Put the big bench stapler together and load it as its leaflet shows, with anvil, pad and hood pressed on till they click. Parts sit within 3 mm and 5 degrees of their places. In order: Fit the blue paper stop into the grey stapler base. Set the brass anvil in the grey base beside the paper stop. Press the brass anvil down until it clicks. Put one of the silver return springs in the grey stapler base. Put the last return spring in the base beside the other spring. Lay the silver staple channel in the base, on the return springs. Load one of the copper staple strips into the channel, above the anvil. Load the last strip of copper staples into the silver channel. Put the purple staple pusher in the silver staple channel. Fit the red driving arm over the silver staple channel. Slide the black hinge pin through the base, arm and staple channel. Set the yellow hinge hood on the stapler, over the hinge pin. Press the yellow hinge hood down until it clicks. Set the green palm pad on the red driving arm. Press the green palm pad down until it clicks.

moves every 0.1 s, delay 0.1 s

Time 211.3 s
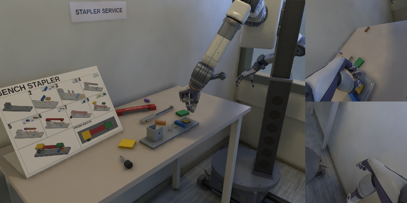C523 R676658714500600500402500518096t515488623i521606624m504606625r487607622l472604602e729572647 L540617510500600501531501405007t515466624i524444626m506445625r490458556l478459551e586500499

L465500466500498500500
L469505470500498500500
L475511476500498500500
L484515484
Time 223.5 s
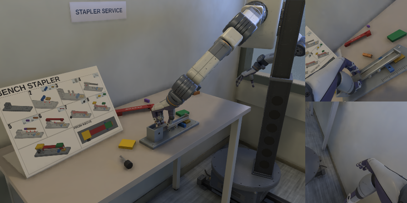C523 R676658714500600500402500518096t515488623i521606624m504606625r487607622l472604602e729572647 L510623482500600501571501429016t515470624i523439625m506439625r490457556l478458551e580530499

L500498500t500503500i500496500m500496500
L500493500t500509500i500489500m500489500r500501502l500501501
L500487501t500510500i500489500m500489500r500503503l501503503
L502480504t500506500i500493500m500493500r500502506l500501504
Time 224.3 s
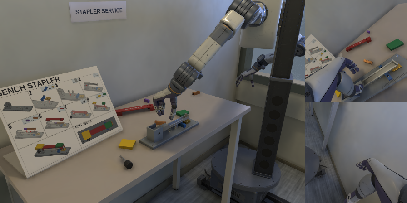C523 R676658714500600500402500518096t515488623i521606624m504606625r487607622l472604602e729572647 L513612488500600501570501429039t515480624i523426625m506426625r490460562l478460556e581514498

L523495551500502500500r500500502l500500501
L523499553500502500500r500500502
L523501553500502500500r500500502
L523501554501502500500r500500502l501501501
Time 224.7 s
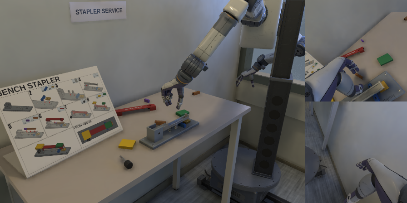C523 R676658714500600500402500518096t515488623i521606624m504606625r487607622l472604602e729572647 L522610509500600500568500427039t515480624i523426625m506426625r490460564l478460558e585499499

L523500553501502500500
L522500553500502499500
L522501552500502499500l500501501
L522501553501502500500
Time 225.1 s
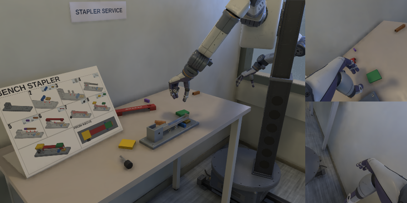C523 R676658714500600500402500518096t515488623i521606624m504606625r487607622l472604602e729572647 L531610531500600500566500425039t515480624i523426625m506426625r490460566l479461559e588494500

L523501553501503500500
L523500552
L522500553500502500500
L522500553500502500500
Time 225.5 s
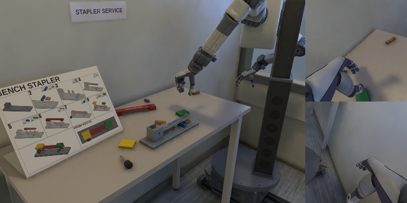C523 R676658714500600500402500518096t515488623i521606624m504606625r487607622l472604602e729572647 L541611553500600500564500423039t515480624i523426625m506426625r490460566l478461560e589496498

L522501553500502500500
L522501552500502500500
L522501551500502500500
L522501552500502500500
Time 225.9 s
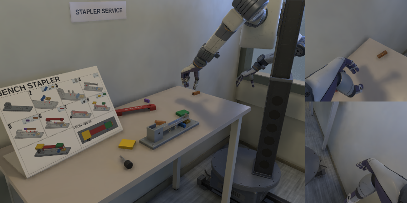C523 R676658714500600500402500518096t515488623i521606624m504606625r487607622l472604602e729572647 L550611574500600500562500421039t515480624i523426625m506426625r490460566l478461560e586506497

L522501552500502500500
L521504550
L520507547500502500500
L516513539
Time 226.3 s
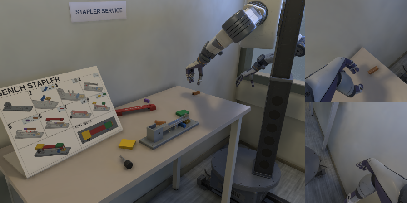C523 R676658714500600500402500518096t515488623i521606624m504606625r487607622l472604602e729572647 L559612595500600500560500420039t515480624i523426625m506426625r490460566l478461560e579527499

L512517529
L507519516500501500500
L503516506
L501512501
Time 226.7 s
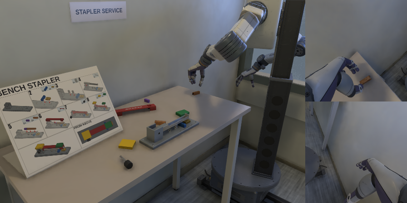C523 R676658714500600500402500518096t515488623i521606624m504606625r487607622l472604602e729572647 L563619606500600499558499419039t515480624i523426625m506426625r490460566l478461560e576547505

L500507500
L500503499
hold
hold
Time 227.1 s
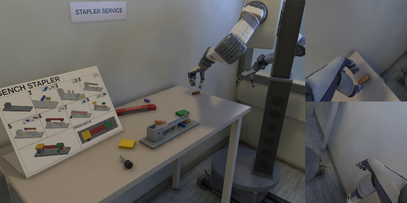C523 R676658714500600500402500518096t515488623i521606624m504606625r487607622l472604602e729572647 L563621606500600499558499419039t515480624i523426625m506426625r490460566l478461560e576549506

hold
L500503500t500495500i500505500m500504500
L500508500
L500513500501500500500i500505500m500504500
L500516499t500496500i500505500m500504500
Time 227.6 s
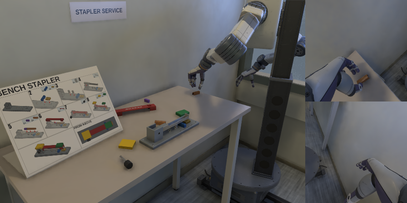C523 R676658714500600500402500518096t515488623i521606624m504606625r487607622l472604602e729572647 L563623606500600500558500419031t515476624i523431625m506430625r490460566l478461560e576550506

L501516499t500496500i500505500m500504500
L500514500t500496500i500505500m500504500
L500510500t500496500i500505500m500504500
L500506500t500496500i500505500m500504500
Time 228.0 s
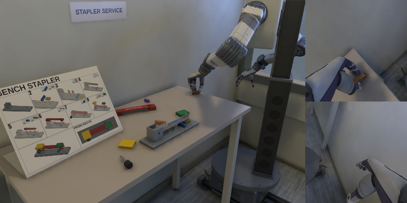C523 R676658714500600500402500518096t515488623i521606624m504606625r487607622l472604602e729572647 L564630606500600500558500419021t515472624i523437626m506435625r490460566l478461560e577553507

L500503500t500496500i500506500m500504500
Lt500496500i500506500m500505500
Lt500496500i500506500m500505500
Lt500501500i500501499m500505500
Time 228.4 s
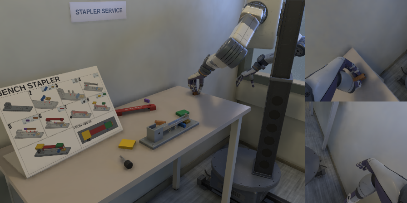C523 R676658714500600500402500518096t515488623i521606624m504606625r487607622l472604602e729572647 L564631605500600500558500419011t515468625i524443626m506440625r490460566l478461560e577554507

Lm500502500
Lt500494498i499504499m500501499l501499499
Lt501488497i499507499m500502499r500500497l501499498
Ll501500497
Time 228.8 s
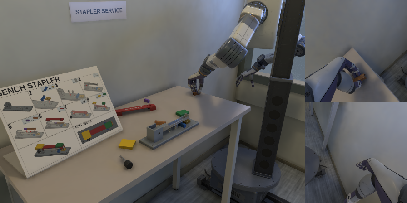C523 R676658714500600500402500518096t515488623i521606624m504606625r487607622l472604602e729572647 L564631605500600500558500419010t515468624i524444626m506442625r490460566l479461559e577554507

Li499506498m500503499r500500497l501500497
Lm500503498r500500497
Lt501491498r500500497l500500498
Lr500500497l500500498
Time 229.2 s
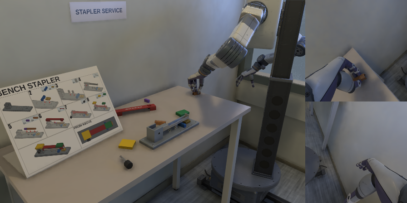C523 R676658714500600500402500518096t515488623i521606624m504606625r487607622l472604602e729572647 L564631605500600500558500419009t515467624i524445626m507442625r490460562l479461556e577554507

hold
Lr500499497l500499498
L500499500
L500495500
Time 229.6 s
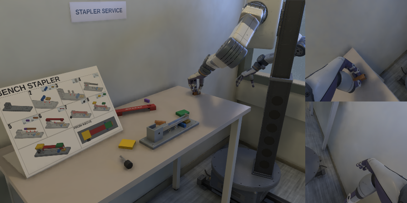C523 R676658714500600500402500518096t515488623i521606624m504606625r487607622l472604602e729572647 L564631605500600500558500419009t515467625i524445626m507442625r490459559l479460553e577554507

L500489499i499506498r499499498l500499498
L498481494500499501500
L495477486500498501500
L492478473500497500500r500498499l500499499
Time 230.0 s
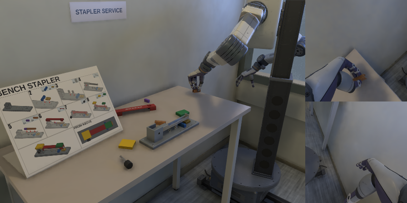C523 R676658714500600500402500518096t515488623i521606624m504606625r487607622l472604602e729572647 L563625604499600500559501419009t515467625i524445626m507442625r490458556l478459551e577551506

L489481462500497500500
L485485454500497500500
L484489451500497500500
L484492449500496500500
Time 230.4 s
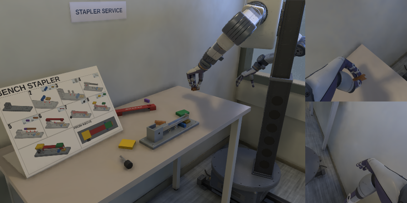C523 R676658714500600500402500518096t515488623i521606624m504606625r487607622l472604602e729572647 L558618588499600500562501422009t515467625i524445626m507442625r490457556l478458550e580529499

L484493448501496500500
L484493448501496500500t503491497i498507497
L484493448500496500500
L484493448500496500500
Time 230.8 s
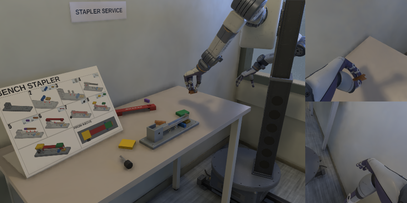C523 R676658714500600500402500518096t515488623i521606624m504606625r487607622l472604602e729572647 L551615567499600501567502425009t515467624i524445626m507442625r490457556l478458550e585506497

L484493448500496500500
L483493448500496500500
L484493448500497500500
L484493448500497500500
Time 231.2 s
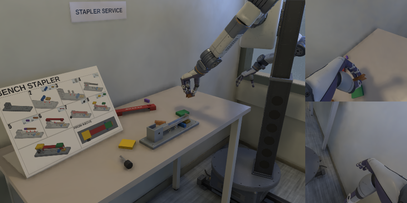C523 R676658714500600500402500518096t515488623i521606624m504606625r487607622l472604602e729572647 L545612545499600501571502429009t515468624i524445626m507442625r490457556l478458550e598500494

L483492448500496500500
L483493448500496500500
L484494449500496500500m499502500
L484496450500496500500
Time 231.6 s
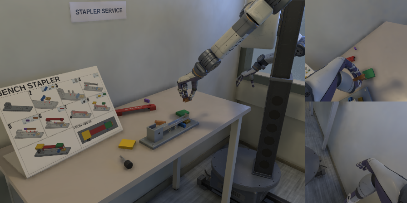C523 R676658714500600500402500518096t515488623i521606624m504606625r487607622l472604602e729572647 L538609524499600502574502433009t515468624i524445626m507442625r490457556l478458550e607500492

L485500453500497501500
L487506461500497501500
L490512470
L494515482
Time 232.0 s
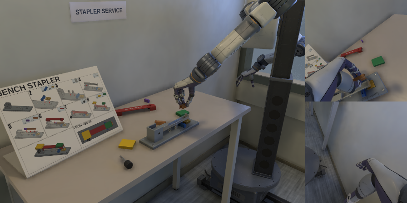C523 R676658714500600500402500518096t515488623i521606624m504606625r487607622l472604602e729572647 L532609506498600502577503436009t515468624i524445626m506442625r490457556l478458550e608504491

L497515493499499500500
L499510498
L500506500
L501502500500500500500
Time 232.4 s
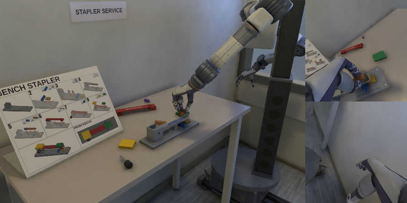C523 R676658714500600500402500518096t515488623i521606624m504606625r487607622l472604602e729572647 L531615503498600502578503437009t515468624i524445626m506442625r490457556l478458550e605509491

hold
L500500500
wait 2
L499501500
L499503500501500499500
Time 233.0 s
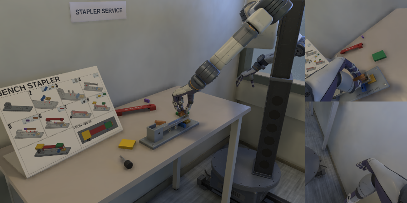C523 R676658714500600500402500518096t515488623i521606624m504606625r487607622l472604602e729572647 L531615503498600502578503437009t515468624i524445626m506442625r490457556l478458550e605509491

L499505500
L500505500
L500505500
L500505500
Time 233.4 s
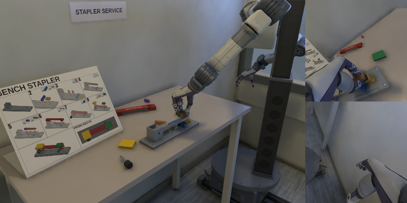C523 R676658714500600500402500518096t515488623i521606624m504606625r487607622l472604602e729572647 L531617503499600503578503437009t515468624i524445626m506442625r490457556l478458550e603510491

L500506500
L500506500
L501505501
L501504502
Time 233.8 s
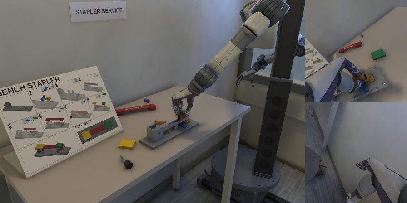C523 R676658714500600500402500518096t515488623i521606624m504606625r487607622l472604602e729572647 L531619503499600503578503437009t515468624i524445626m506442625r490457556l478458550e602512491

L502503502
L501502501t502491498
L500502500
L500501500
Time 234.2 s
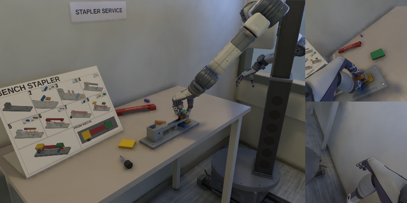C523 R676658714500600500402500518096t515488623i521606624m504606625r487607622l472604602e729572647 L531620503499600503578503437009t515468624i524445626m506442625r490457556l478458550e602512491

hold
hold
L500499500t501496499i499504499m500501499
Lt500500499i500501500m500501500
L500499500t500502500i500498500m500498500
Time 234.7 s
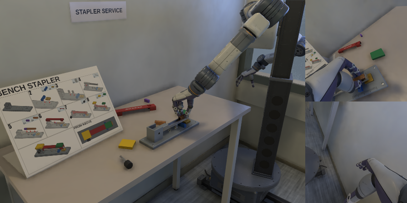C523 R676658714500600500402500518096t515488623i521606624m504606625r487607622l472604602e729572647 L531620503499600503578503437009t515468625i524445626m506442625r490457556l478458550e602512491

L500498500t500504500i500496500m500495500
L500493500t500509500i500486499m500489500r500501502l500501501
L500489500500501500500t500513500i500482500m500486500r500504504l501503503
L499485500500507500500t500508500i500487500r500501505l500502504
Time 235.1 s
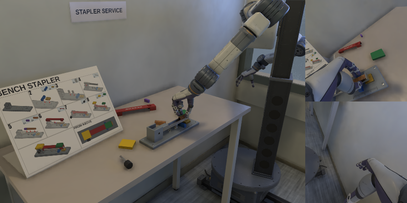C523 R676658714500600500402500518096t515488623i521606624m504606625r487607622l472604602e729572647 L531619503499600503578503437020t515473624i524439626m506436625r490457556l478458551e603511491

L496483501499513500500t500503500r500501503l500500505
L488483502499520500500r500499505l501500505
L481486504500524500500
L474491506500527500500l501501503
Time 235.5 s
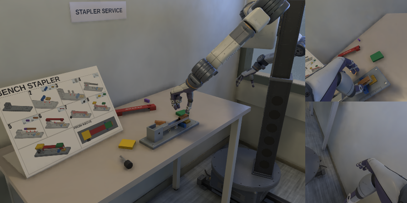C523 R677658714500600500402500518096t515488623i521606624m504606625r487607622l472604602e729572647 L529612504499600502566502425039t515481624i524426626m506426625r490459562l478460557e601509491

L471496507499528500500r500500502
L470501507499529500500
L471504507499529500500r500501501
L472508507499528500500r500501501
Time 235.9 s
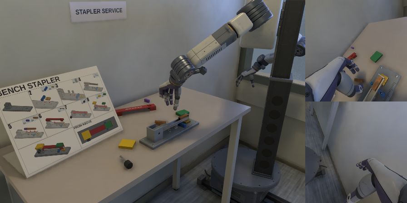C523 R676658714500600500402500518096t515488623i521606624m504606625r487607622l472604602e729572647 L518610506500600502532502405039t515481624i524426626m506426625r490459565l479461559e588517495

L476512506499527500500
L483515505499524500500
L489517503499519500500
L495516501499512500500
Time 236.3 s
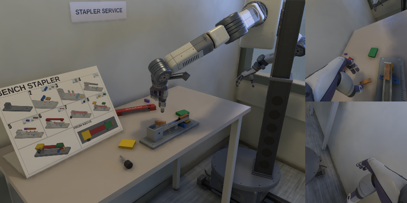C523 R676658714500600500402500518096t515488623i521606624m504606625r487607622l472604602e729572647 L508615509500600501494501400039t515481624i524426626m506426625r490460566l479461560e572530503

L499513500499507500500
L501509499
L500505500
hold
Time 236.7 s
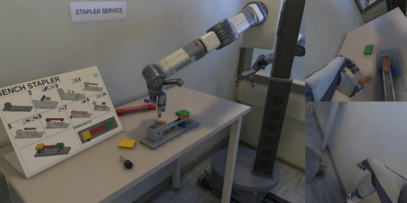C523 R676658714500600500402500518096t515488623i521606624m504606625r487607622l472604602e729572647 L507620509500600500482500402039t515481624i524426626m506426625r490460566l479461560e566536509

hold
L500500500
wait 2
L500504500t500495500i500506500m500505500
L500509500
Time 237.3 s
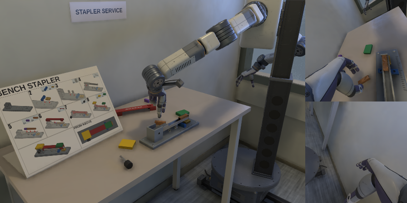C523 R676658714500600500402500518096t515488623i521606624m504606625r487607622l472604602e729572647 L507621509500600500482500402039t515480624i524427626m506426625r490460566l479461560e566536509

L500514500t500495500i500506500m501505500
L500517499t500496500i500506500m501505500
L500518499t500496500i500506500m500505500
L500516500t500496500i500506500m500505500
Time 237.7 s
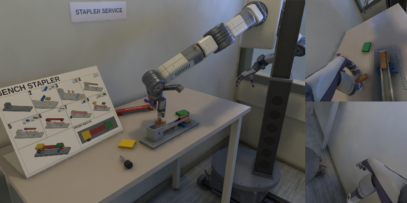C523 R676658714500600500402500518096t515488623i521606624m504606625r487607622l472604602e729572647 L507626509500600500482500402025t515474624i524435626m507433625r490460566l479461560e564540511

L500511501t500495500i500506500m500505500
L500506501t500495500i500506500m500505500
L500503500t500495500i500507500m500505500
Lt500495500i500507500m500505500
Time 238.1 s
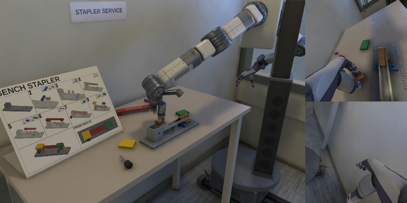C523 R676658714500600500402500518096t515488623i521606624m504606625r487607622l472604602e729572647 L507631509500600500482500402013t515469625i524442626m506440625r490460566l479461560e563544514

Lt500500499i499502499m500505500
Lt500497499i499504498m500501499
Lt501492498i499505498m500502498r500500499l500500499
Lt501487497i499506498m500503498r500500497l500500497
